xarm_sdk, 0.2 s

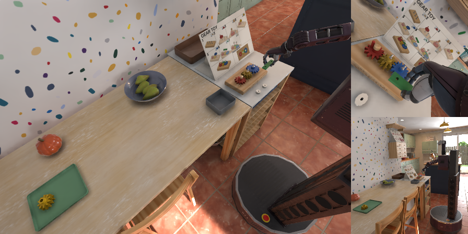R 500 -253 116, 1 0 -100, 99 14 1, 20, tips 13 23 104, 20 55 105, 6 55 105, -8 34 48, -18 34 43. Base. Camera 54 605 809, 54 -25 -81, -55 -83 -11
arm.set_servo_cartesian([500.1, -253.3, 115.6, 179.5, -0.1, 98.1])
arm.set_gripper_position(209)
arm.move_thumb(13.0, 22.7, 104.2)
arm.move_index(20.5, 54.9, 105.3)
arm.move_middle(5.7, 55.2, 104.8)
arm.move_ring(-8.1, 34.4, 47.8)
arm.move_little(-18.0, 33.8, 43.3)
base.move(0.0, 0.0, 0.0)

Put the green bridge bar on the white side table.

arm.set_servo_cartesian([470.0, -281.4, 87.2, 179.9, -0.2, 98.1])
arm.set_gripper_position(56)
arm.move_thumb(13.8, 32.8, 101.7)
arm.move_index(19.2, 49.9, 103.9)
arm.move_middle(5.4, 50.1, 103.0)
arm.move_ring(-8.2, 34.6, 47.5)
arm.move_little(-17.7, 33.8, 43.3)
base.move(-0.1, 0.0, 0.0)
